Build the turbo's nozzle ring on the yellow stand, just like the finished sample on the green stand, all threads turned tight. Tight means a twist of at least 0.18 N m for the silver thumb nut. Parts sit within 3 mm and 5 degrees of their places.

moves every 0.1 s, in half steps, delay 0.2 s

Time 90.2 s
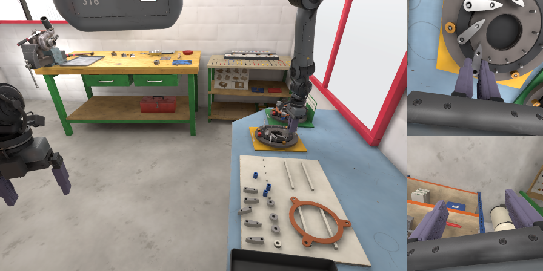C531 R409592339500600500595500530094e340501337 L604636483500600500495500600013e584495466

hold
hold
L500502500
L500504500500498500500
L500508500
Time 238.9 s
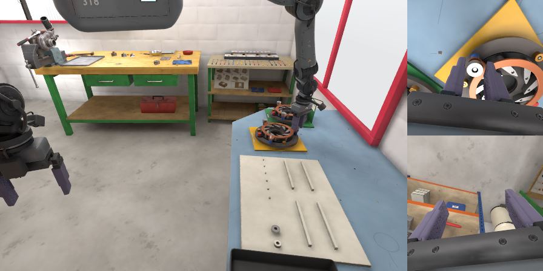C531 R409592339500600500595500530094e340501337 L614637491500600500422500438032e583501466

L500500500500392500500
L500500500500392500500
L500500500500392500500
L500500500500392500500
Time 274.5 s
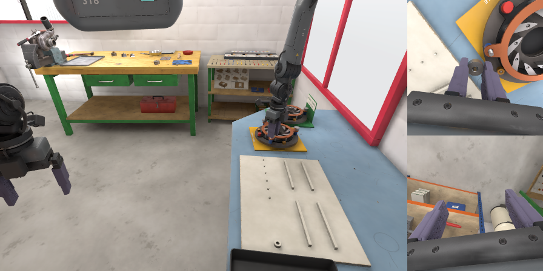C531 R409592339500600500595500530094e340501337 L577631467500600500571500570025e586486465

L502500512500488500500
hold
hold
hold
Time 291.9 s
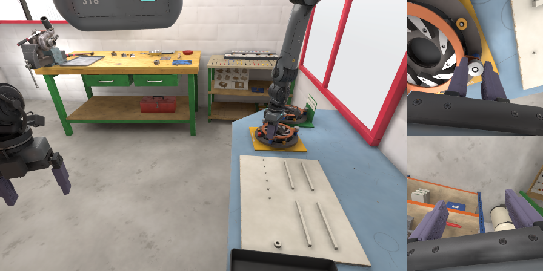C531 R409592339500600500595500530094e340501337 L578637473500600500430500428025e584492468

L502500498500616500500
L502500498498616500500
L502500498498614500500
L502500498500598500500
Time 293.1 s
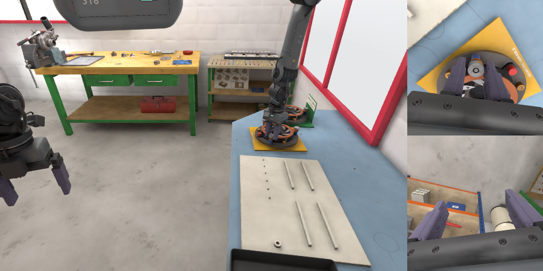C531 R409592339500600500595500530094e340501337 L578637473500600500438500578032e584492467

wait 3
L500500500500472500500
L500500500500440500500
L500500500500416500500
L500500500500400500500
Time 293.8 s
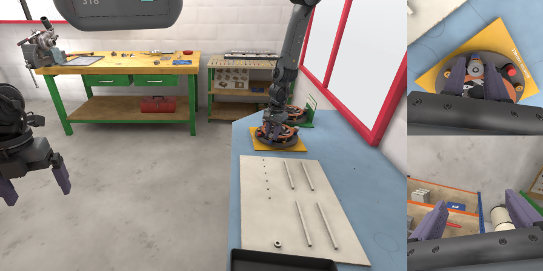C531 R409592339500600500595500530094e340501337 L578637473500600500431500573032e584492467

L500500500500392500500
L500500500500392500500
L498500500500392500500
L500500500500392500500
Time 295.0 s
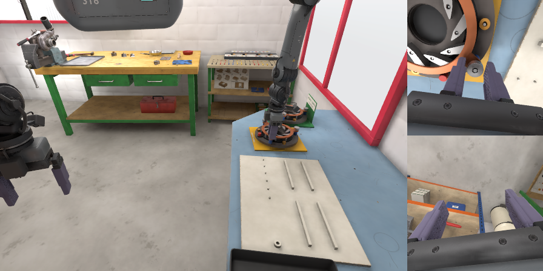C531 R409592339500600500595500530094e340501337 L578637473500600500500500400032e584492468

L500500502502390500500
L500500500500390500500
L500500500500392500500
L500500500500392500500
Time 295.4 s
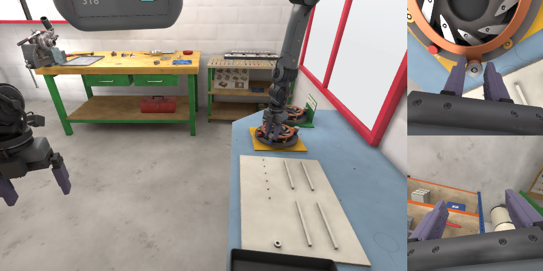C531 R409592339500600500595500530094e340501337 L578637473500600500574500433032e584492468

L500500500500392500500
L500500500500392500500
L500500500500392500500
L500500500500392500500
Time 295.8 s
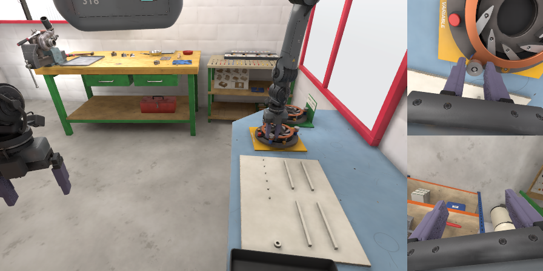C531 R409592339500600500595500530094e340501337 L578637473500600500600500509032e584492469

L500500500500392500500
L500500500500394500500
L500500500500408500500
L500500500500428500468
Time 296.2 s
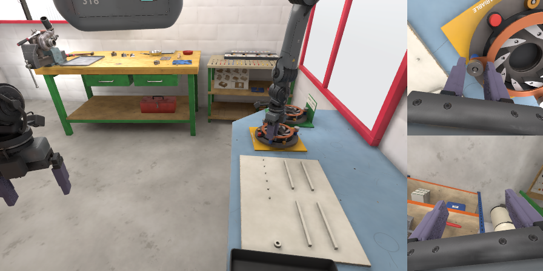C531 R409592339500600500595500530094e340501337 L578637473500600500561500579032e584492469

L500500500500460500500
hold
hold
hold
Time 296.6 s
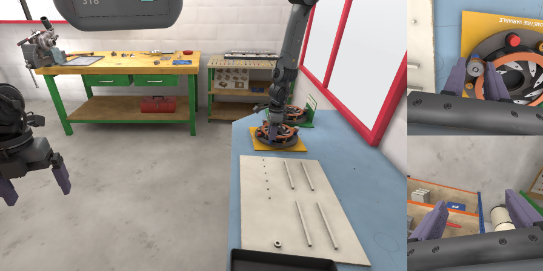C531 R409592339500600500595500530094e340501337 L578637473500600500512500599030e584492469

hold
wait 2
L500500500500530500500
L500500500500564500500
L500500500500590500500
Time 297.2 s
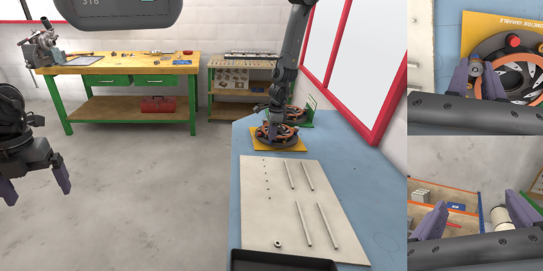C531 R409592339500600500595500530094e340501337 L578637473500600500512500599025e584492469

L500500500500608500500
L500500500500616500500
L500500500500616500500
L500500500500616500500
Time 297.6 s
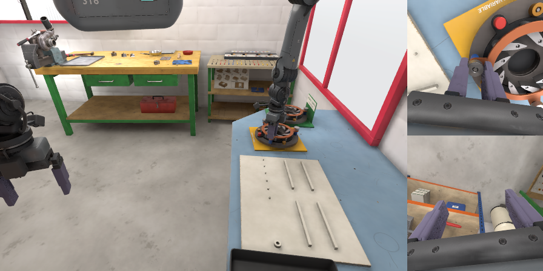C531 R409592339500600500595500530094e340501337 L578638473500600500569500572025e584492469

L500500500500618500500
L502500502500618500500
L502500502500616500500
L502500502500616500500
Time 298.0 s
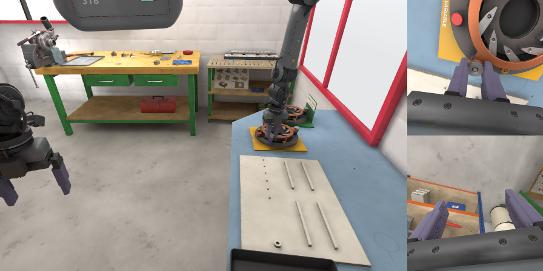C531 R409592339500600500595500530094e340501337 L578638473500600500600500492025e584492469

L502500500500616500500
L502500500500618500500
L502500500500618500500
L502500500500616500500
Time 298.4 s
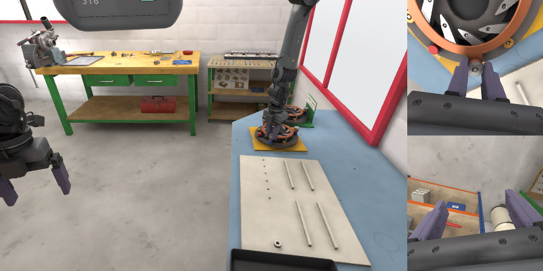C531 R409592339500600500595500530094e340501337 L578638473500600500556500417025e584492469

L502500500500616500500
L504500499500618500500
L504500499500616500500
L502500500500616498500
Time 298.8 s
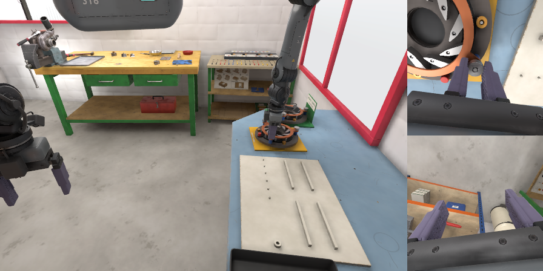C531 R409592339500600500595500530094e340501337 L578638473500600500471500404025e584492468

L502500498500618498500
L502500498500618500500
L502500498500616500500
L502500498500616500500
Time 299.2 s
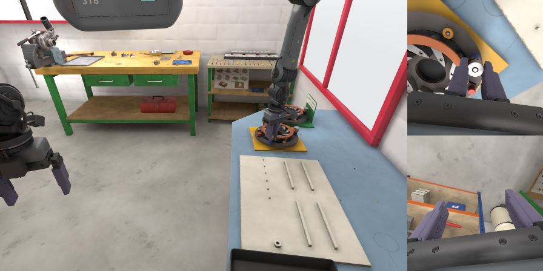C531 R409592339500600500595500530094e340501337 L578638473500600500407500463025e584492468

L502500498500614500500
L502500498500598500500
L502500498500576500510
L500500498500544500507
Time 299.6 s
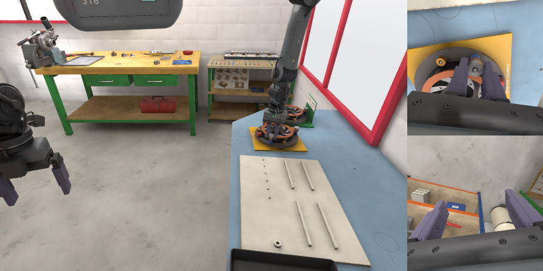C531 R409592339500600500595500530094e340501337 L578638473500600500412500548025e584492468

hold
hold
hold
hold
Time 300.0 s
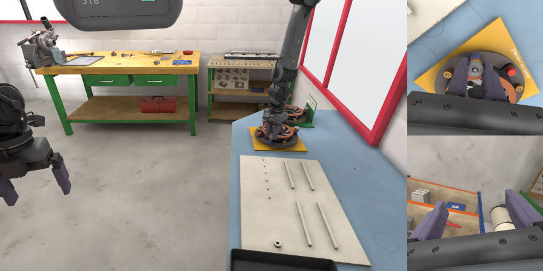C531 R409592339500600500595500530094e340501337 L578638473500600500435500576025e584493468

hold
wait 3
L500500500500472500500
L500500500500440500500
L500500500500416500500
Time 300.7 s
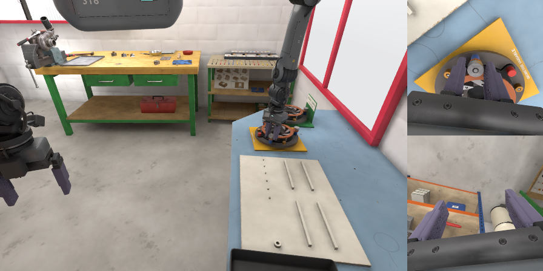C531 R409592339500600500595500530094e340501337 L578638473500600500435500576032e584493468

L500500500500400500500
L500500502500394500500
L500500502500392500500
L500500498500390500500
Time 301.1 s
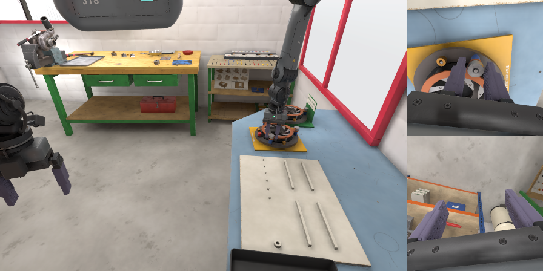C531 R409592339500600500595500530094e340501337 L578638473500600500403500526032e584492468

L500500500500392500500
L500500500500392500500
L500500500500392500500
L500500500500392500500
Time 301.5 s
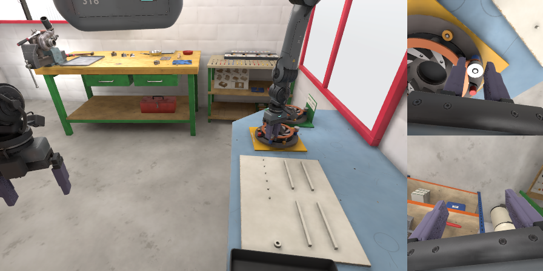C531 R409592339500600500595500530094e340501337 L578638473500600500415500447032e584492468

L498500500500392500500
L500500500500390500500
L500500500500390500500
L500500500500392500500
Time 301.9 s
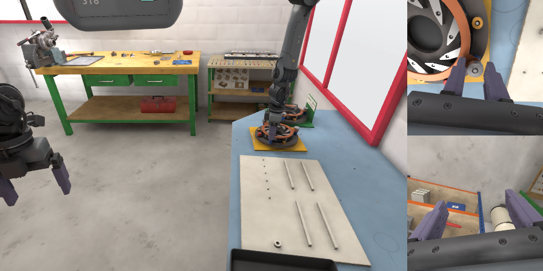C531 R409592339500600500595500530094e340501337 L578638473500600500482500402032e584492469

L500500500500392500500
L500500500500392500500
L500500500500392500500
L500500500500392500500
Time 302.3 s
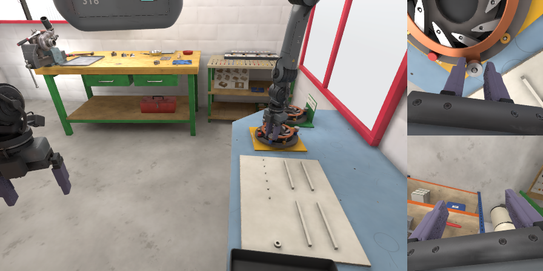C531 R409592339500600500595500530094e340501337 L578638473500600500561500421032e584492469

L500500500500392500500
L500500500500392500500
L500500500500392502500
L500500500500390502500
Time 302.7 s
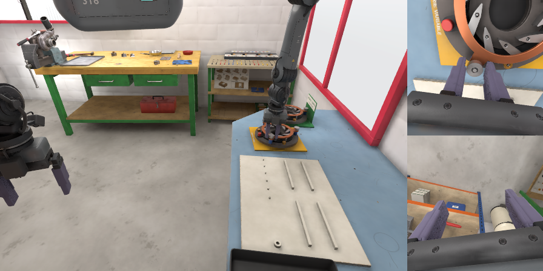C531 R409592339500600500595500530094e340501337 L578638473500600500600500491032e584492469

L500500500500390500500
L500500500500392500500
L500500500500396500500
L500498500500410500500
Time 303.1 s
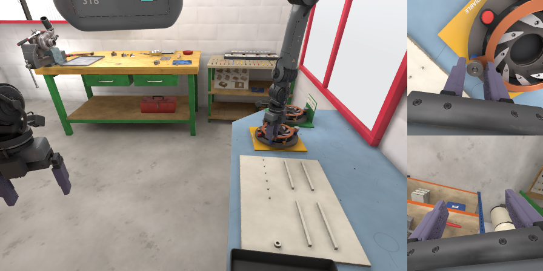C531 R409592339500600500595500530094e340501337 L578638473500600500573500568032e584492470

L500500500500428500468
L502500500500460500500
L500500500500486500500
hold
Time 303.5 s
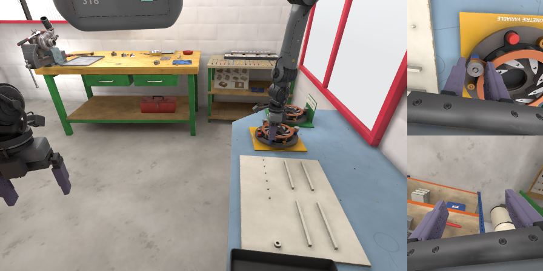C531 R409592339500600500595500530094e340501337 L578638473500600500514500599032e583492470

hold
hold
hold
hold
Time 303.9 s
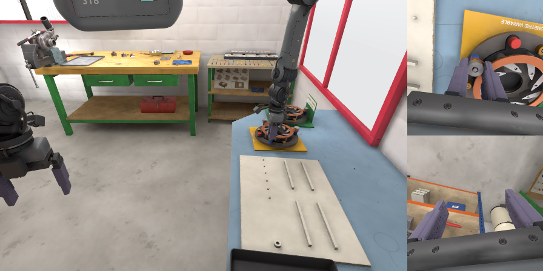C531 R409592339500600500595500530094e340501337 L578638473500600500508500600025e583492470

L500500500500522500500
L500500500500546500500
L500500500500574500500
L500500500500598500500
L500500500500608500500
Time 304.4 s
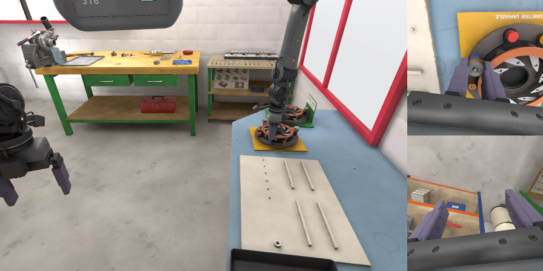C531 R409592339500600500595500530094e340501337 L578638473500600500532500595025e584492470

L500500500500610500500
L500500500500608500500
L500500500500608500500
L500500500500610500500
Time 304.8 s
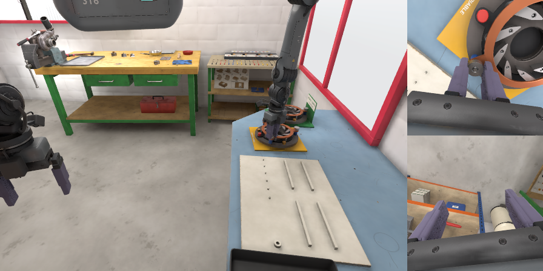C531 R409592339500600500595500530094e340501337 L578638473500600500591500542025e584492470

L502500502500610500500
L502500502500610500500
L502500502500610500500
L502500502500610500500
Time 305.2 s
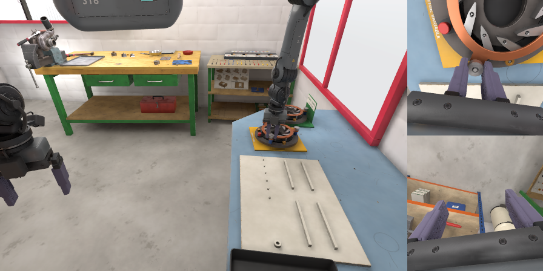C531 R409592339500600500595500530094e340501337 L578638473500600500592500461025e584492469

L502500500500610500500
L502500500500610500500
L502500500500610500500
L502500500500610500500
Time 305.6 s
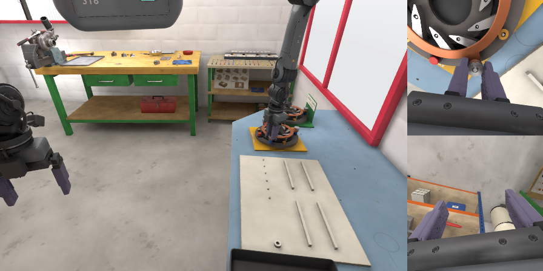C531 R409592339500600500595500530094e340501337 L578638473500600500532500405025e584492469

L504500499500608500500
L504500499500608500500
L504500499500608498500
L502500498500600498500
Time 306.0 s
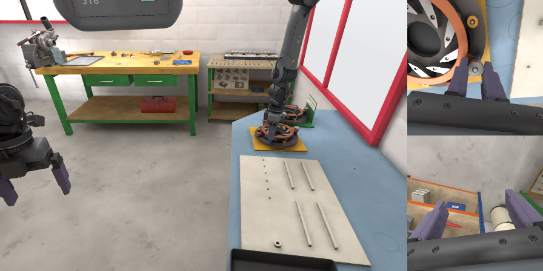C531 R409592339500600500595500530094e340501337 L578638473499600500452500412025e584493469

L502500500500590500500
L498500502500574502500
L500500502500556500500
L500500502500540500500
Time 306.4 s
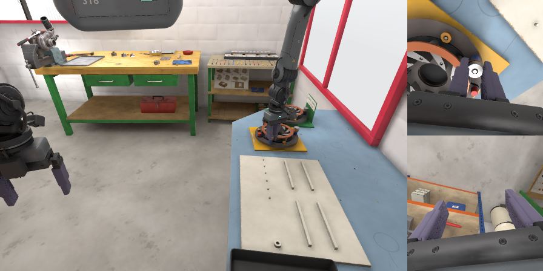C531 R409592339500600500595500530094e340501337 L578638473500600500406500466023e584493468

L500500502500526500500
L500500502500516500500
hold
hold
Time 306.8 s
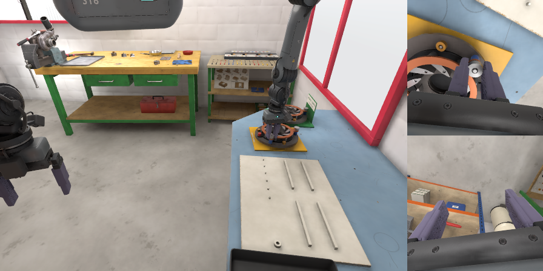C531 R409592339500600500595500530094e340501337 L578638473500600500400500491024e584493468

L502500502500522500500
L502500502500538500500
L502500500500538500500
L502500498500528500500
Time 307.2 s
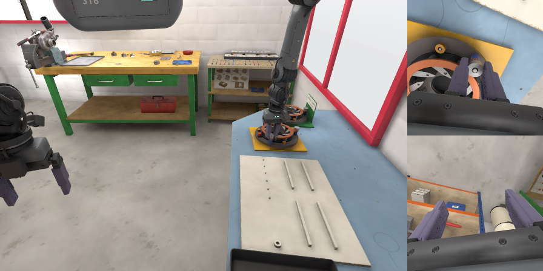C531 R409592339500600500595500530094e340501337 L578638473500600500400500501025e584493468

L502500498500516500500
L502500500
hold
hold
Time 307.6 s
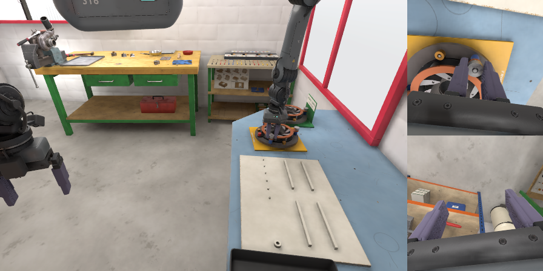C531 R409592339500600500595500530094e340501337 L578638473499600500402500517025e584493468

L502500500500502498510
L502500500500502498507
hold
hold
hold
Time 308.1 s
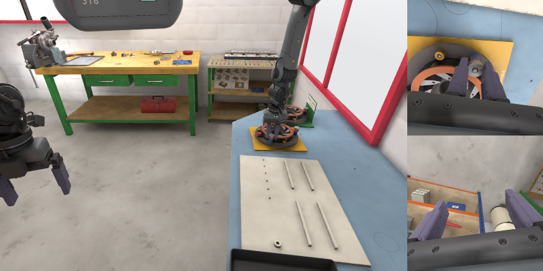C531 R409592339500600500595500530094e340501337 L578638473500600500402500518026e584493468

hold
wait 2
L498494500
L498486500
L498466500
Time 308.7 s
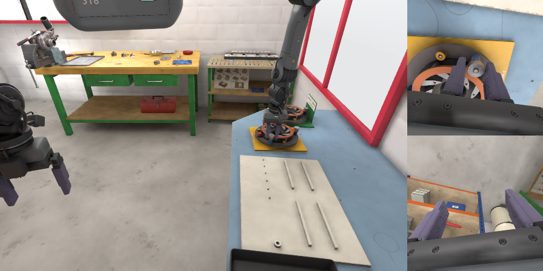C531 R409592339500600500595500530094e340501337 L578638473500600500402500518032e584493468

L492448501500500500538
L470434503
L444428503
L421426503
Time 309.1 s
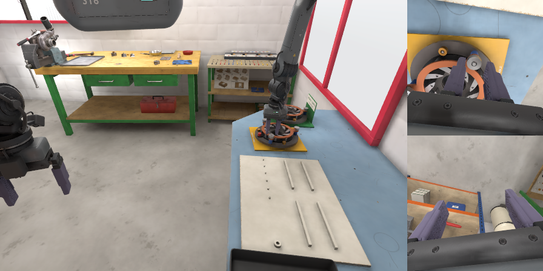C531 R409592339500600500595500530094e340501337 L577631473501600500402501518032e586486466

L408426505
L410428505
L421434503e501468492
L446452503
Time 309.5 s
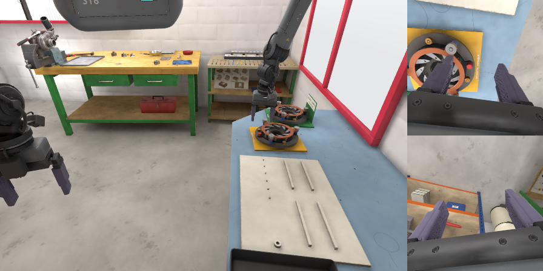C531 R409592339500600500595500530094e340501337 L561614474501600500402501518070e588474461

L468472501
L484488501
hold
hold
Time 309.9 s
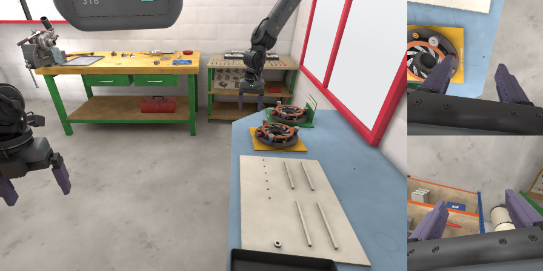C531 R409592339500600500595500530094e340501337 L549603474501600500402501518070e588470460

hold
hold
hold
hold
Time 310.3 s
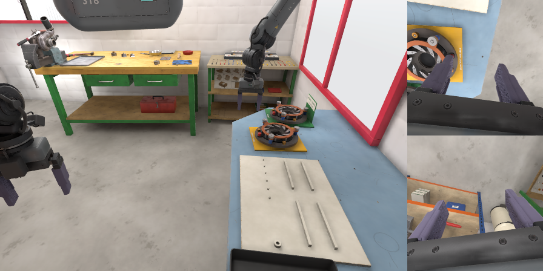C531 R409592339500600500595500530094e340501337 L548603474500600500402500518070e588470460

hold
hold
hold
hold
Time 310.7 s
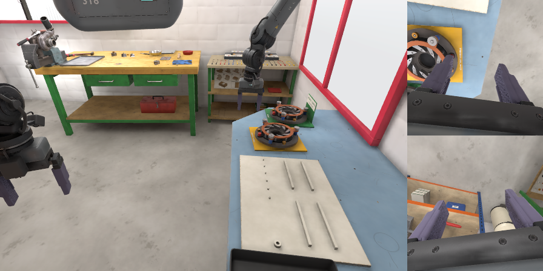C531 R409592339500600500595500530094e340501337 L548603474500600500402500518070e588470460

done
